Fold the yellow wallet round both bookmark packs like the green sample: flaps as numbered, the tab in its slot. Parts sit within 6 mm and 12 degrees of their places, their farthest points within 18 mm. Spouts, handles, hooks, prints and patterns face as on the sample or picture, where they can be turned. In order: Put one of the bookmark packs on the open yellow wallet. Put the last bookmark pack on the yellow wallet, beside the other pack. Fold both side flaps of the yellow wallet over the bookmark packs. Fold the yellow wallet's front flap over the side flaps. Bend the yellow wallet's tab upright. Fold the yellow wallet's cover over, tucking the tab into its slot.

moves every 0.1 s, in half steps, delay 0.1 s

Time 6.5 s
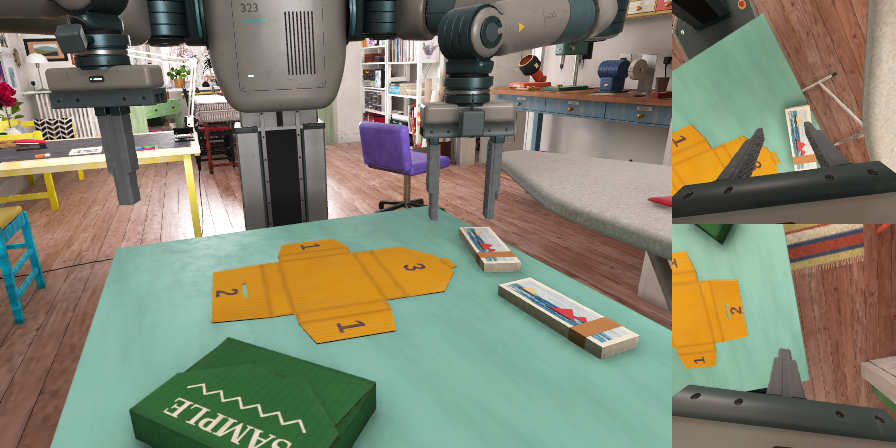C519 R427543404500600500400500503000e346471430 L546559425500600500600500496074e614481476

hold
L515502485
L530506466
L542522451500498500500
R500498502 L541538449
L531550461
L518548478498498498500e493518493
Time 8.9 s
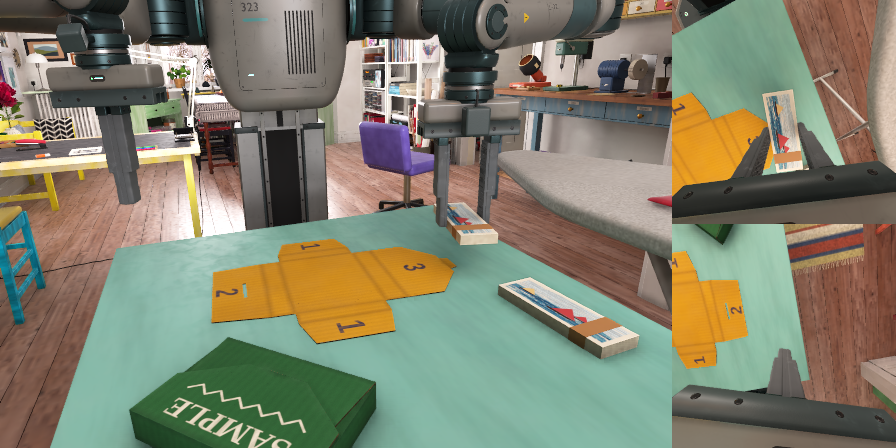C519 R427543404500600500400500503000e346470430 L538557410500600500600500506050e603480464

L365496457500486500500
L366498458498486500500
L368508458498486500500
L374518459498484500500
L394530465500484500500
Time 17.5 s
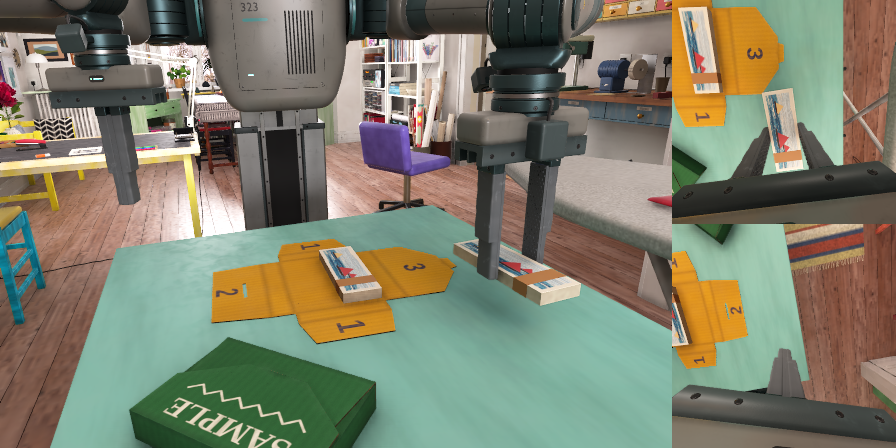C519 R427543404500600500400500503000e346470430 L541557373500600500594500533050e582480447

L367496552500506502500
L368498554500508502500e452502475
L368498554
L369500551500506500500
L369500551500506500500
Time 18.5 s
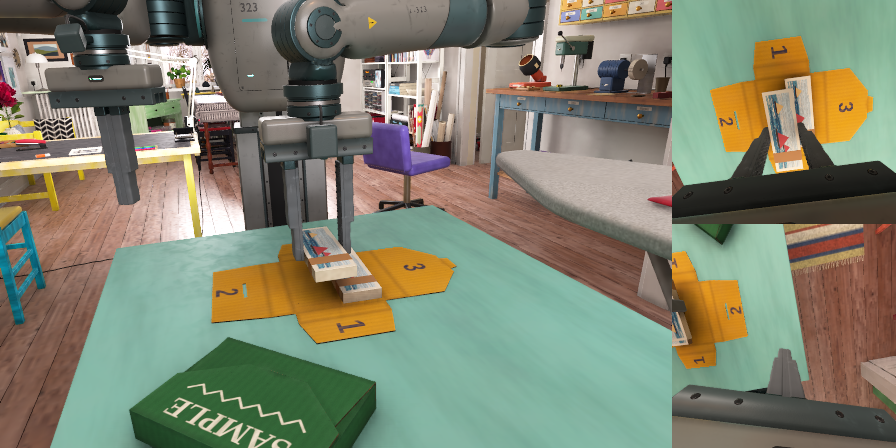C519 R426543404500600500400500503000e346470430 L488560392500600500597500524050e559484437

hold
hold
L500498502500500502500
L502498502
hold
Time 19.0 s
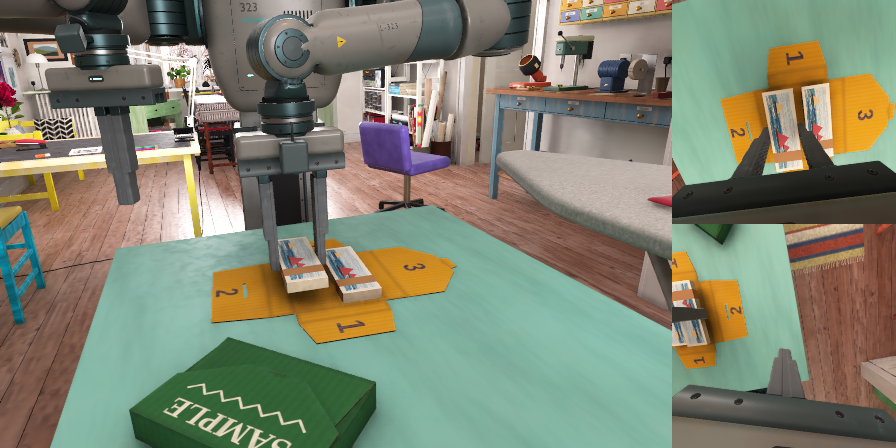C519 R427543404500600500400500503000e346470430 L484563394500600500597500523050e557486436

L503506504
L503520504
L503530504
L502532502
L500522502
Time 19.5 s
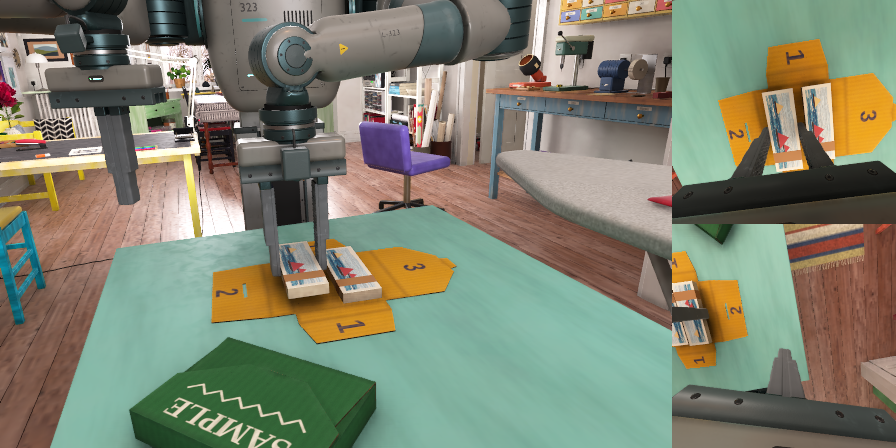C519 R426543404500600500400500503000e346470430 L484567394500600500597500523050e557488437

L500512502
L501504504500500500505
hold
hold
hold
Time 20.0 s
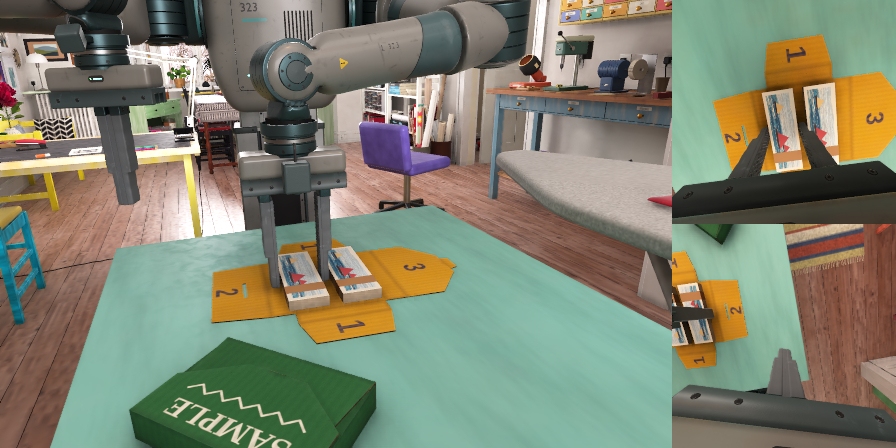C519 R426543404500600500400500503000e346470430 L484569394500600500597500523055e557489437

L500494502501500494500
L500486502504502481500
L500480500507502470500
L502480502507500464500
L509484502506500468500
L518490507
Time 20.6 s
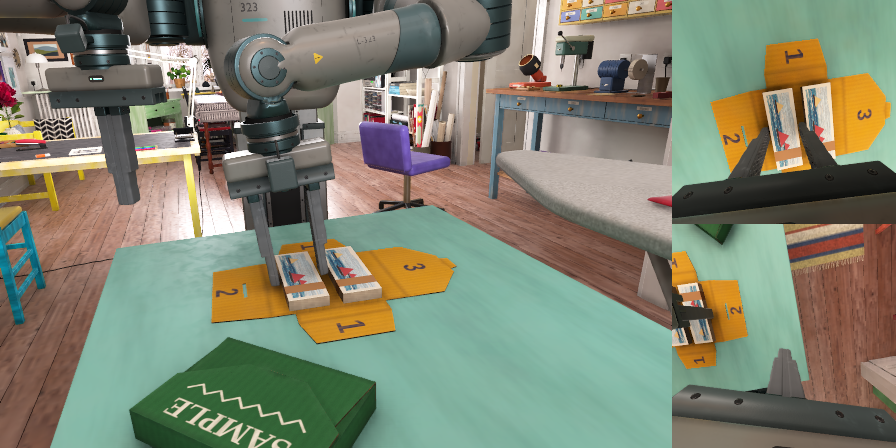C519 R426543404500600500400500503000e346470430 L484567393516599504596484522055e545485433

L522494506e496488499
L520494506
L511494504
hold
hold
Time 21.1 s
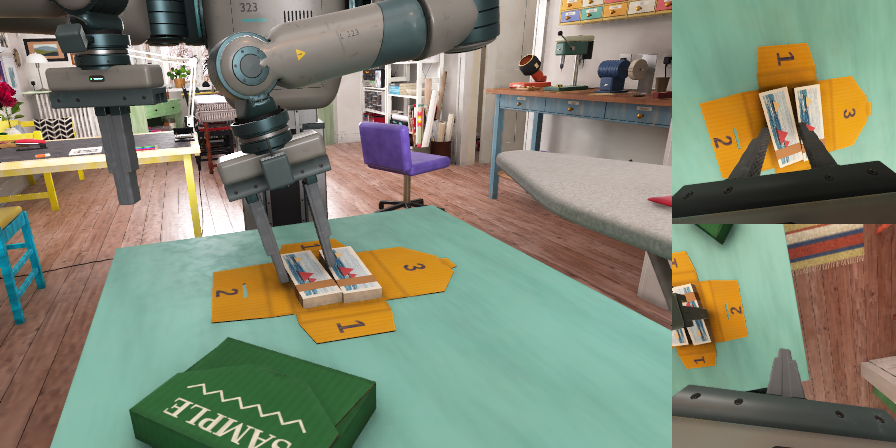C519 R427542404500600500400500503000e346470430 L487566394522598505595478522055e545483433

hold
hold
hold
R523504514 L502478502498494500500
R548512527 L506462499496486501500
R580520546e561510458 L518460486493466503500
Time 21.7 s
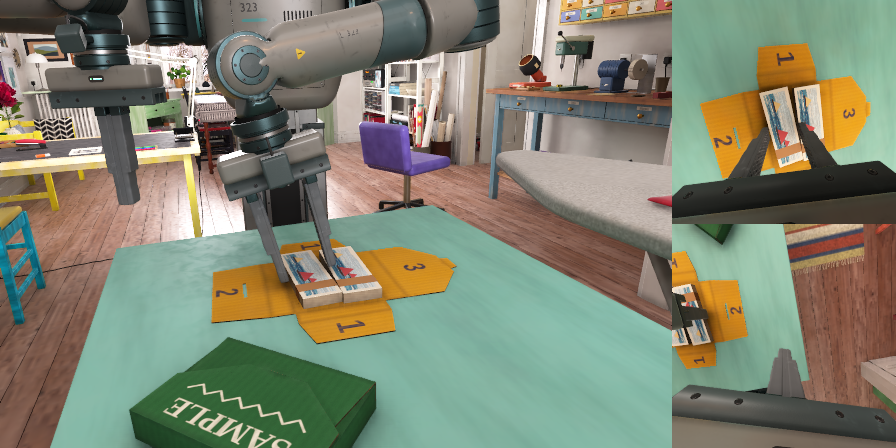C519 R428543405500600500400500504000e348471429 L487564394522598505595478523055e545482433

R600526556e582514448 L537474469487444507534
R614530564e599514444 L561488446483422509500
R619534567 L581496425481410510500
R621532567 L593500413484402511500
R621532568 L595506411484402511500
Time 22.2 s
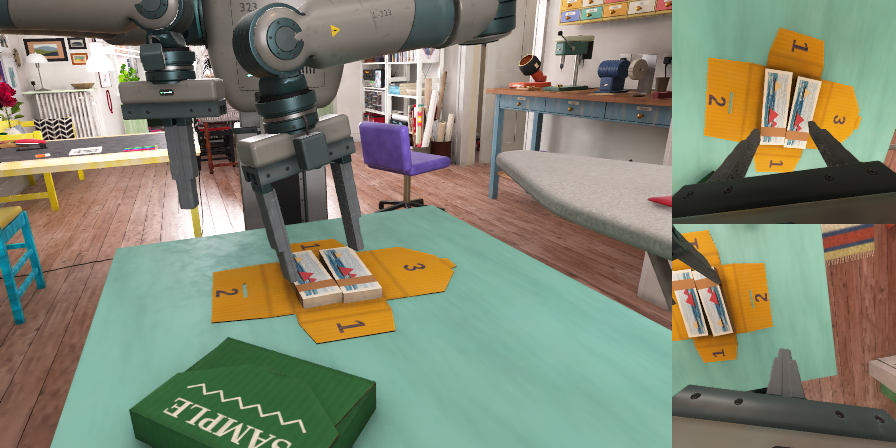C519 R449549416500600500400500503000e367474418 L497560385515599504575486565089e554482435

R621534568 L589524420488410510500e527522511
R621534568 L573542433489422508500
R619538567 L551550458493446505500
R614544564 L526548479494468503500
R600558556 L509532494
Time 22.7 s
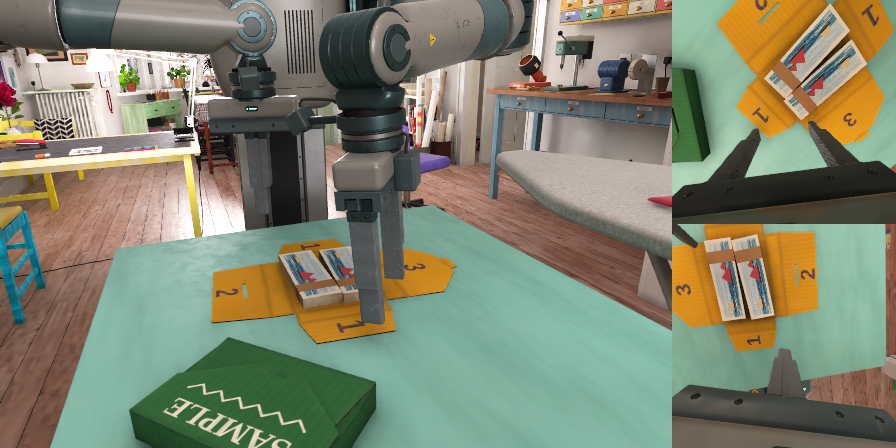C519 R473557430500600500400500504000e394481411 L512567370506600503529495596089e557488437

R582568547e597552498
R551566531
R525556516
R507534505
hold
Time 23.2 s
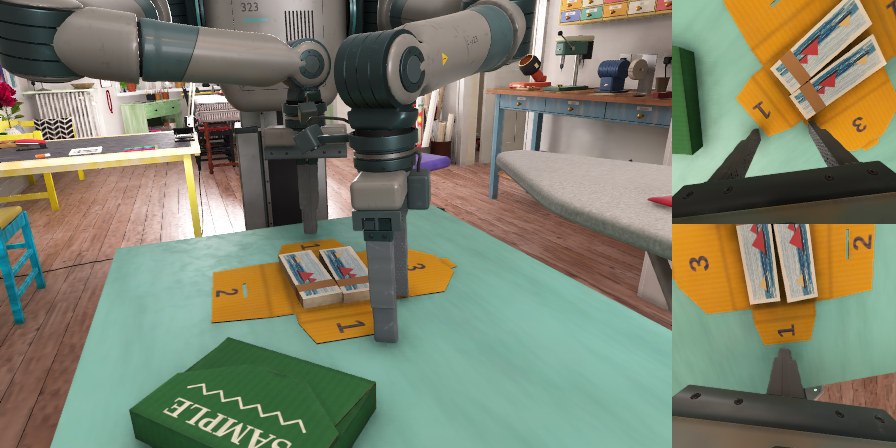C519 R486569437500600500400500503000e407490411 L513570370505600502526497597088e558489437

R500504502
hold
hold
R503500493 L498500509
R506498487 L496498513
R505498485 L494498513
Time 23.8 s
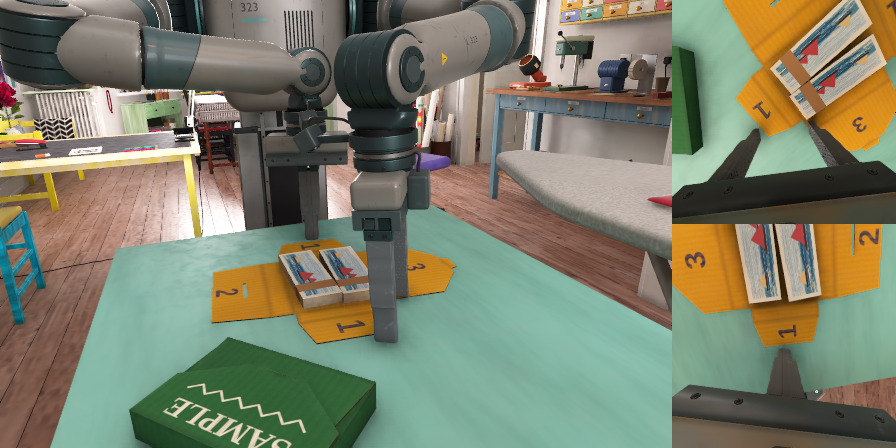C519 R486570437500600500400500503000e407490411 L513570370505600502526497597089e559489437

R502498489498500500500
R500494498 L497494507
R500490500 L497490505
R498490502 L498490502
R497492507 L500492498
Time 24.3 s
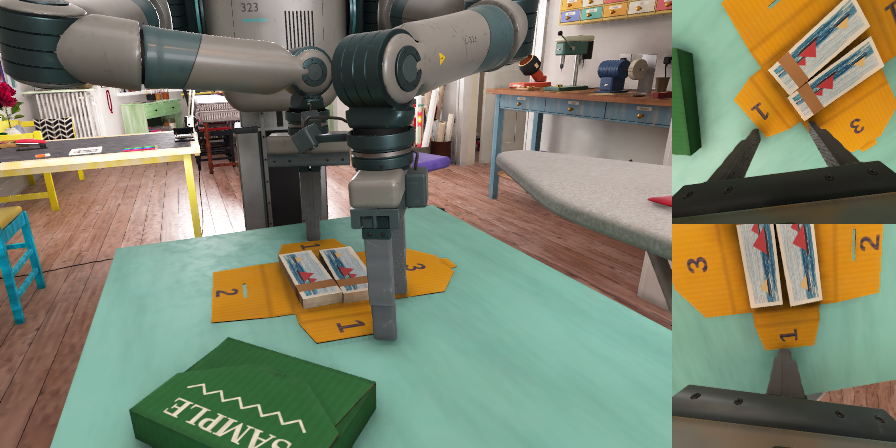C519 R487570436500600500400500503000e408489411 L513569371506600502525497597089e559488437

R497500507 L500500498
R499504504 L500504500
R500506500 L497506505
R501500496 L498502509
R501488494506500501500 L498490509493500497500
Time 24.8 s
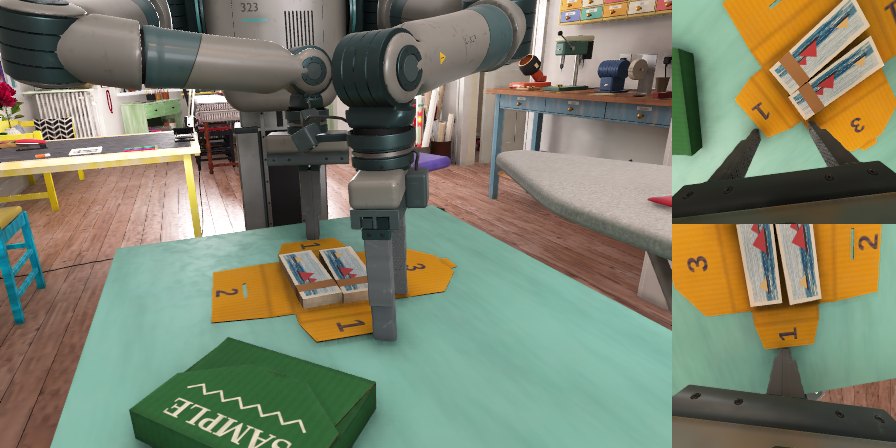C519 R487570436500600500400500503000e408490411 L512569370506600502526496597089e558489437

R501476494511500502500 L498480511487500496500
R502464491513500502500 L496470513487502496500e525476505
R504460487 L497466517489502498500
R502468489504500501500 L497472515
R502480491
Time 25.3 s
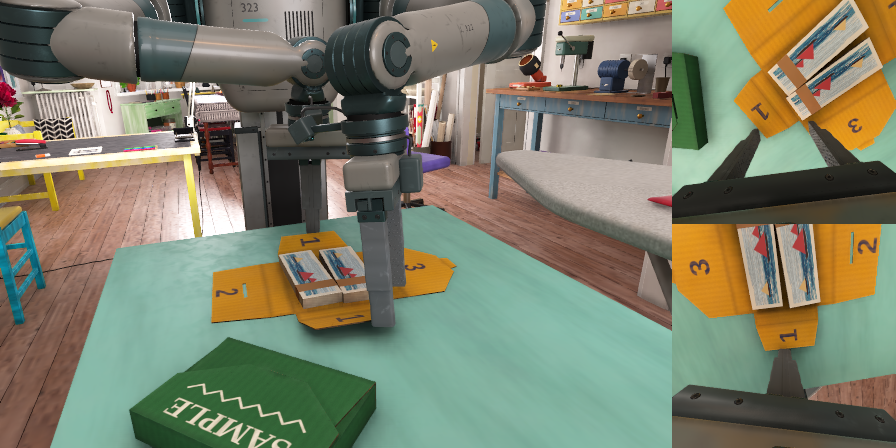C519 R487565435498600507400498503000e407487410 L512565372508600494526504597089e564485438

hold
hold
hold
hold
hold
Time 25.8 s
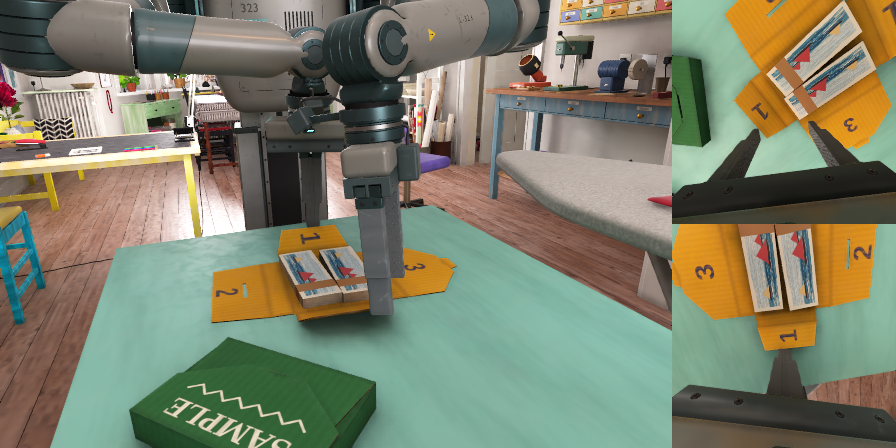C519 R487563434498600507400498503000e407486410 L512564372508599494526504597089e564484438

hold
R502486491479488496500 L498478513519500504500
R504474481460478491500 L496458521540498509500
R506464468443468489500 L493440530557496511500
R509460460439466489500e518450497 L489436537560496513500
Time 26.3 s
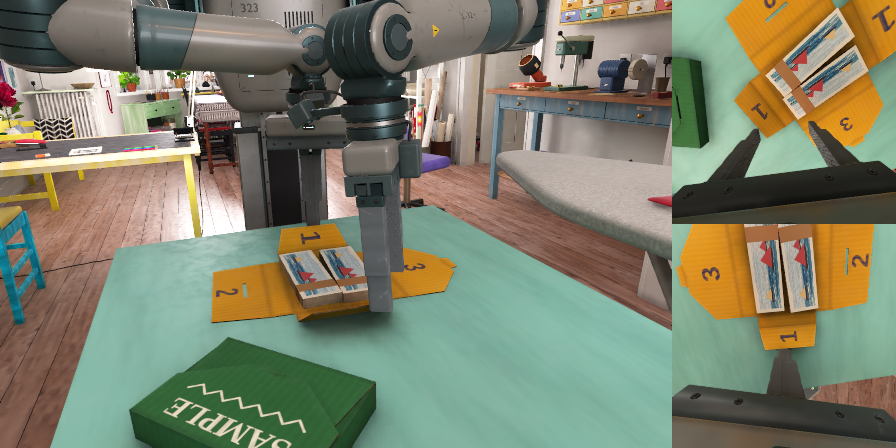C519 R488561432500600495400500496000e408482410 L512560374505600506525492596089e558483436

R511466453450470493500e516454497 L486446545549498513500
R513476449465476499500 L486462554534498510500
R514492444484484501500 L487486560515500503500
R515504442496492503500 L488506563500500500500
R513514440498498500500 L484520566489494496500
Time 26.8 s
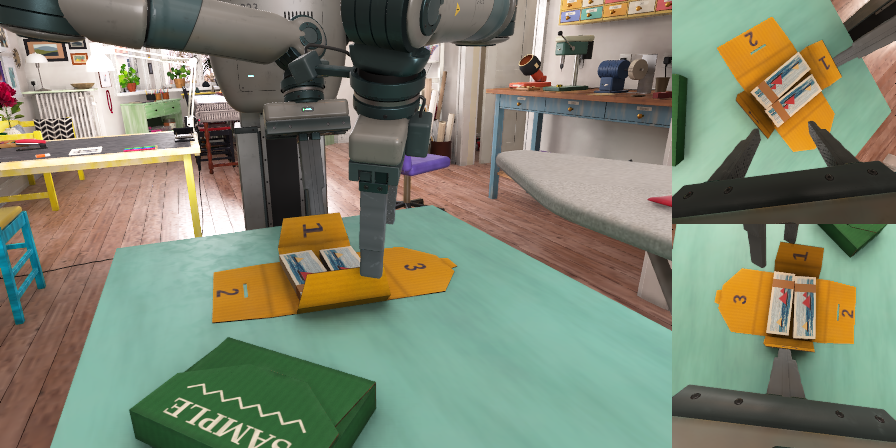C519 R490557422507595468403500478000e410476409 L509552383498594533525468592089e554483435

R512520445494500499500 L482526565485486495500e567512522
R511520451485500497500 L479526561485478495500
R510516457478500494500 L481524550487474494500
R508512466474500493500 L483526540483472495500
R505508475474500493500 L485528527477470494500
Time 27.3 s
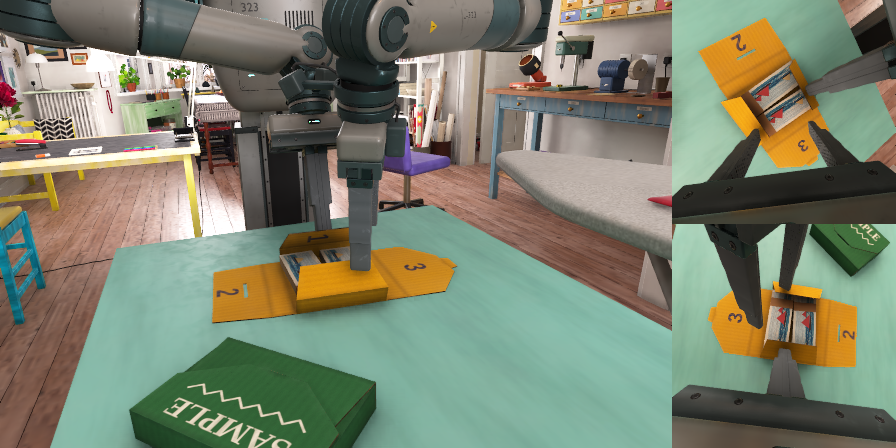C519 R493560411509592462403500477000e409479409 L505558395499597523513477597089e567485440

R503504483478500494500 L487530517471472495500
R498500492483500497500 L488528510469474496500
R478494490490500500500e484492499 L491522506473480497500
R453486487496500503500e459480500 L493514503482484499500
R418480475501500504500e421472503 L494508501490490500500
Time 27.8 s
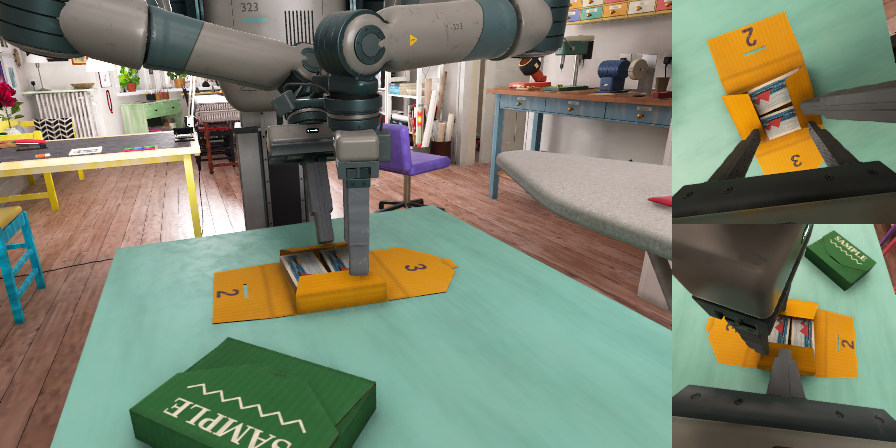C519 R492561407511586450403500477000e408479409 L503563397500600503494497600089e573487443

R394480467503500506500e389470507
R377486464503500506500e372472514
R370490462503500506500e366472522
R369500462503500506500e365480530
R372510461503502506500e374488534
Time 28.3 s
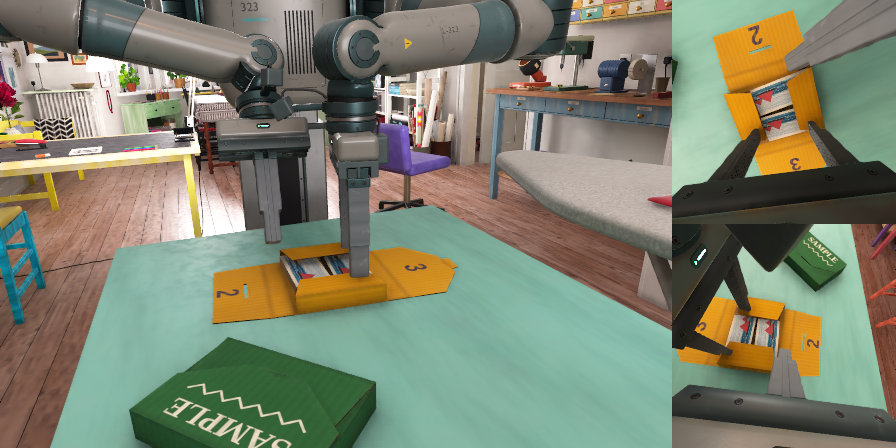C519 R470558400509587452403497477000e383474412 L503564397500600500491500600089e574487443

R390530468503502506500
R416548475503500506500
R447556488503500506500
R474550493501500506500
R492532500
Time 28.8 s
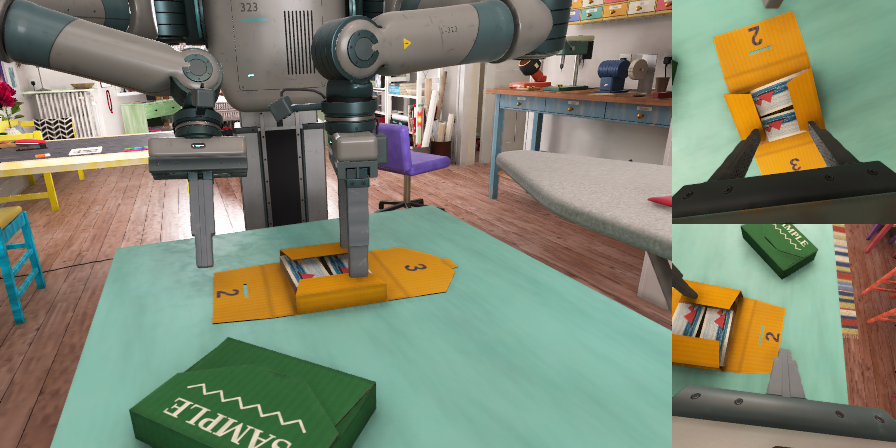C519 R451566394505588454403494477000e368477417 L503564397500600500491500600089e574487443

hold
hold
hold
hold
L501506496496500499484
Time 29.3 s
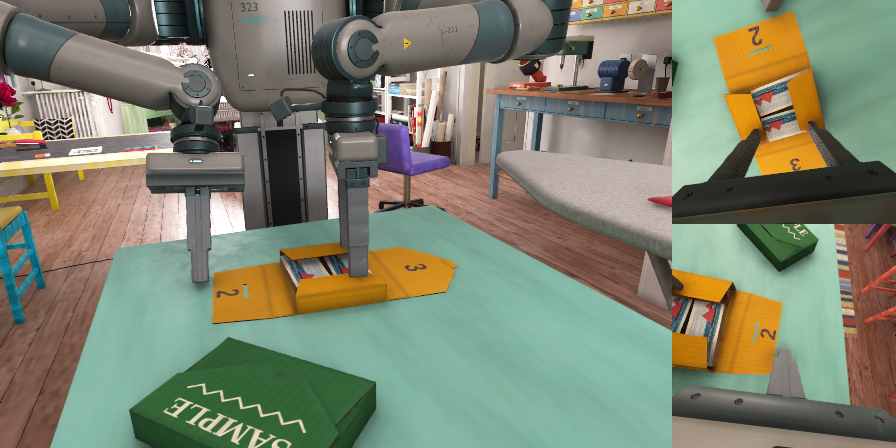C519 R450569394504588454403492477000e369478417 L503564397500600500491500600089e574487443

L502510489491500498500
R509500502 L502510489
R515498503 L503506493
R517498503
L502504498498500500500
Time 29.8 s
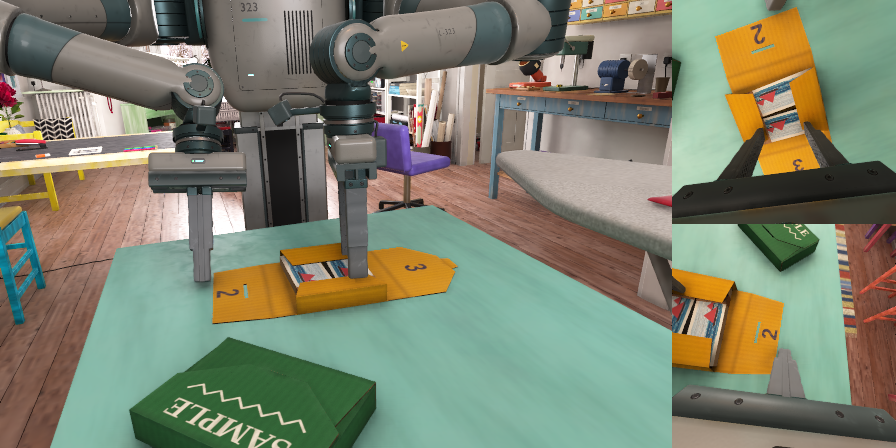C519 R452569394504589454403492477000e371479417 L503565396501600497491503600073e573488443

R504494499
R502490500500500500500e502486498
R498488498
R496492499
R496500499
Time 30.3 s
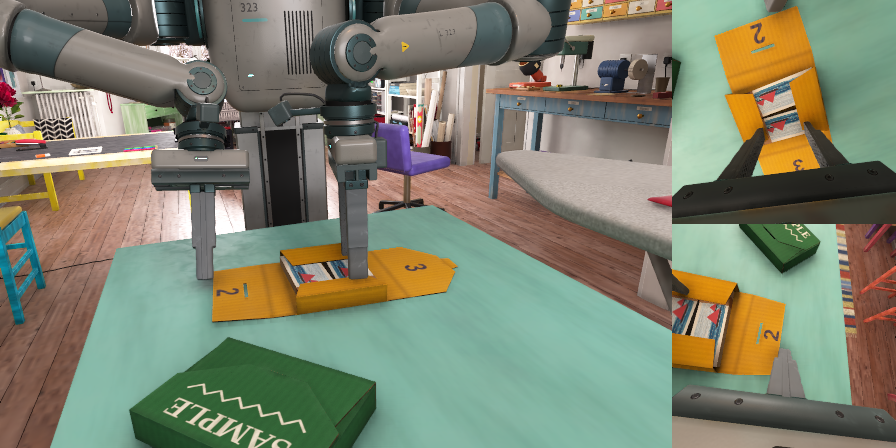C519 R452568394503589454403492477000e371477416 L503565396501600497491503600073e573488443

R498506500
R502506502
R507500503502500498500
R507488503503500485500
R507478503507500470500
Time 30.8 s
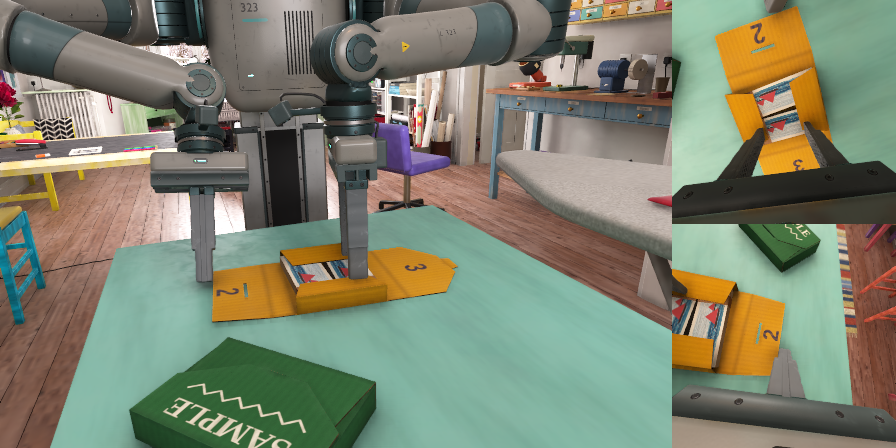C519 R452568394505589455403494477000e370478417 L503565396501600497491503600073e574488443

R507468503510500457500
R511462504511500451500e400502552
R515456505511500451500
R522454508511500451500
R530454508509500451500
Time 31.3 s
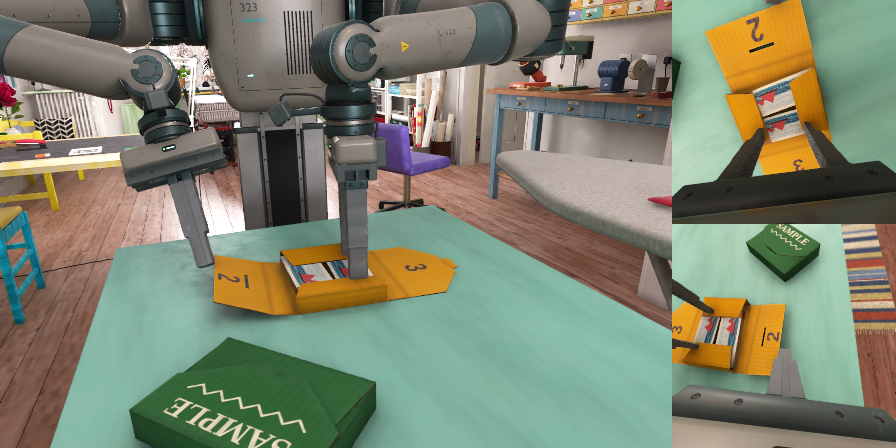C519 R454561395533586461406527478000e351478427 L503565396501600497491503600073e574488443

R537456511509500453500
R545460514506500468500e478506514
R550468517
R550482519501500494500
R549498521500500498518
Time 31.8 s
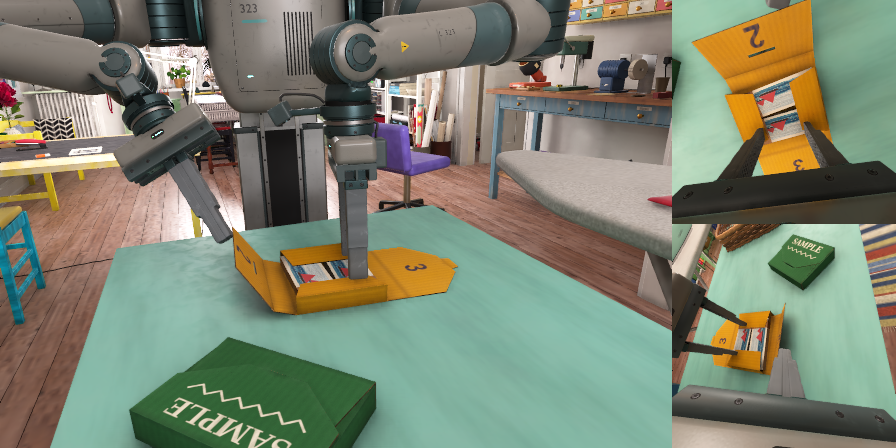C519 R462554397551579465414547480000e346480430 L503565396501600497491503600073e574488443

R541516523500500500500 L502506500
R537528525498500502527 L502508500
R537538523499500504500
R537544525499500504514e545536477
R539544525499500504500e550534476
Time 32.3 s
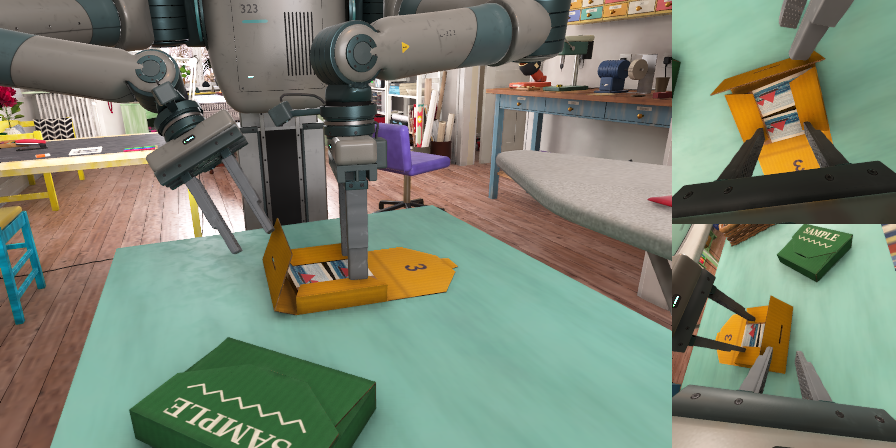C519 R470559402550579464413545480056e354486425 L503565396501600497491503600073e573488443

R540538527499498506500
R535524526498500513500
R528508521497500517491
R528500521496498519500
R533500522496498521484
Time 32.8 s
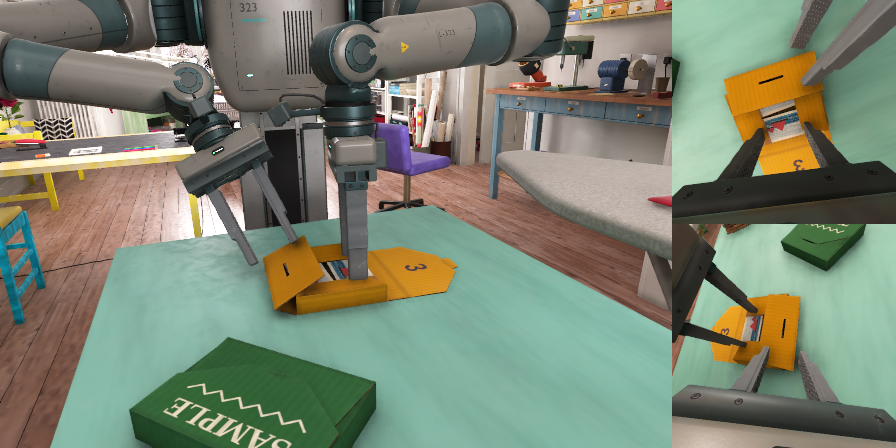C519 R476563405543582462410538480046e365489420 L503565396501600498492502600073e573488443

R531504523498496523500
R526508521500496522497
R520510519501496518500
R514512518
hold
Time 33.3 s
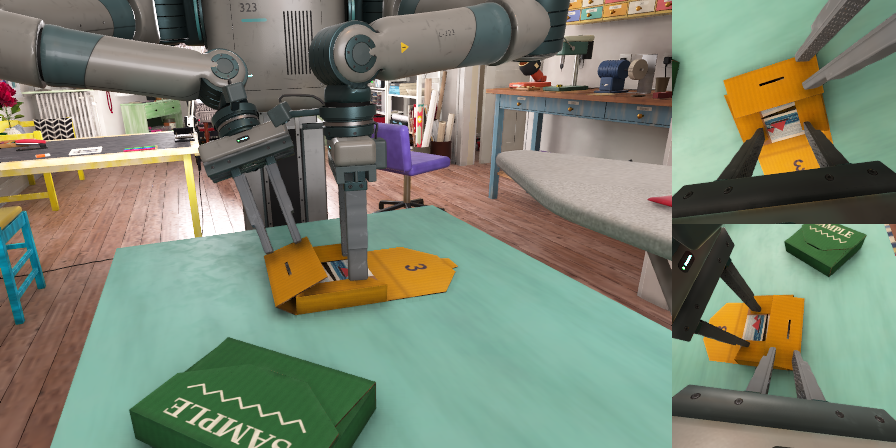C519 R478562405532585458405525480031e377486415 L503565396501600498492502600073e573488443

hold
R509512517504494501500
hold
hold
R504502509505496503504e504488497
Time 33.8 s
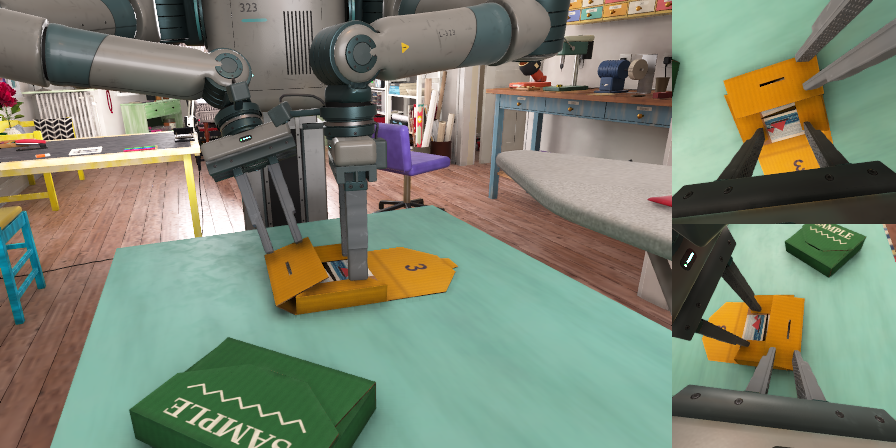C519 R478562405531585458405525479032e377486415 L503565396501600498492502600073e573488443

R498494502e498480498
R492492500
R487494498504496497517
R483500495505498485500
R483506497508500470507
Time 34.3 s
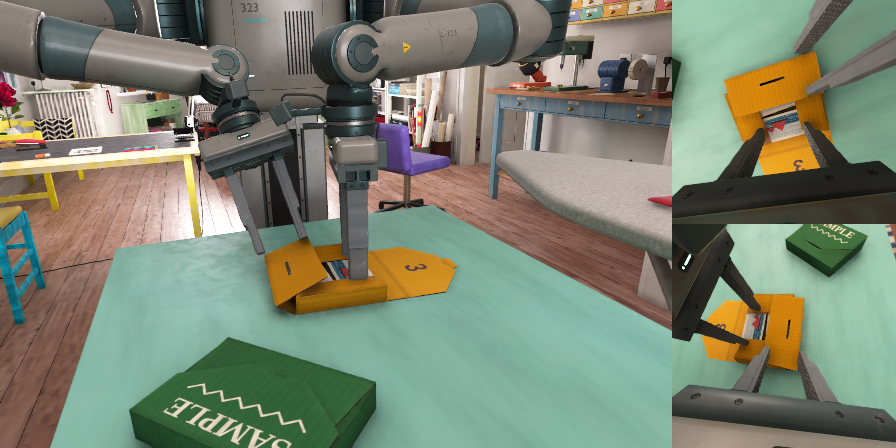C519 R477561405533586461406526478052e374484416 L503565396500600497492503600073e574488443

R487512496509500460500e398544550
R491512498510500457500
R496508499506500468500
hold
hold
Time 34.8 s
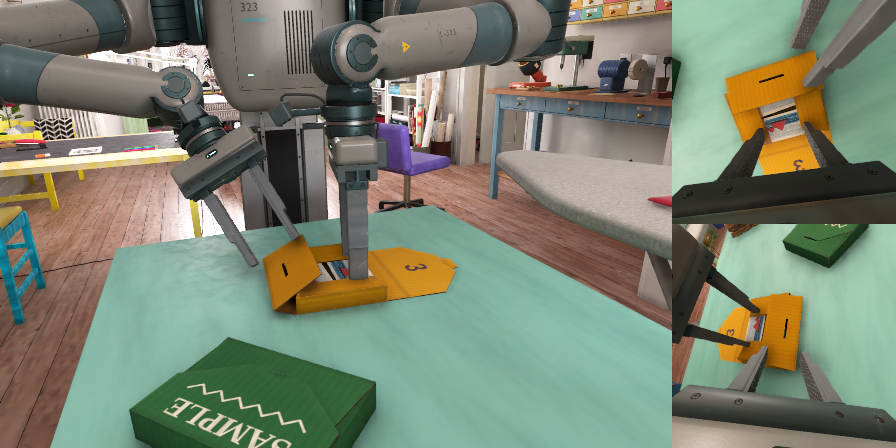C519 R475563405553578465415549481059e357491425 L503565396501600497491503600073e574488443

R502500502500500498500
hold
hold
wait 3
R502502502
hold
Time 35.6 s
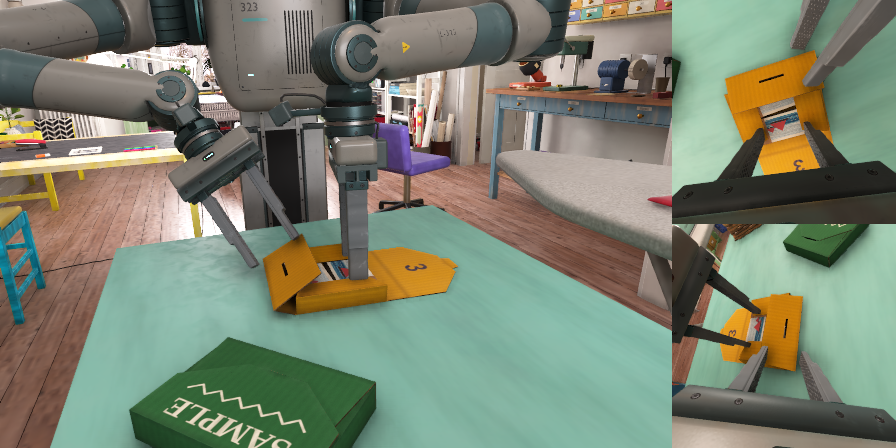C519 R475563405554577465416550481059e357492425 L503565396501600497491503600073e573488443

hold
hold
hold
R504500501500500498500
R507502503501500496500
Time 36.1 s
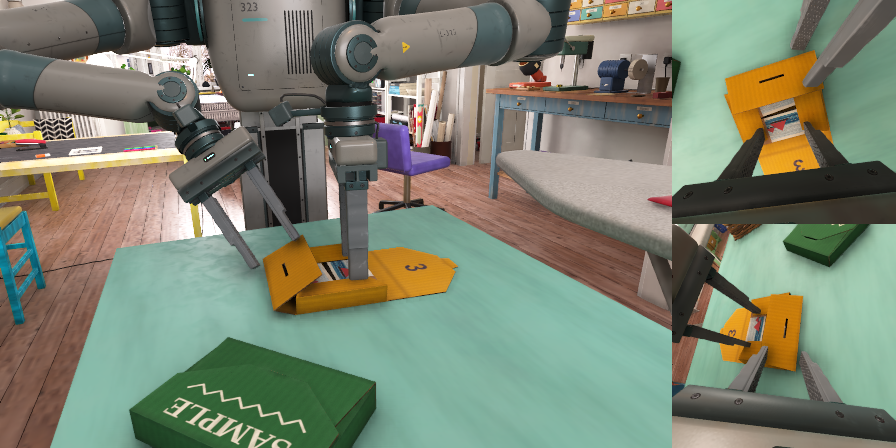C519 R475563405554577465416550481059e357492425 L503565396501600497491503600073e573488443

R509502502
R509500502
R511496504498500509500
R511494506496500519496
R516492509493500530500e573468455
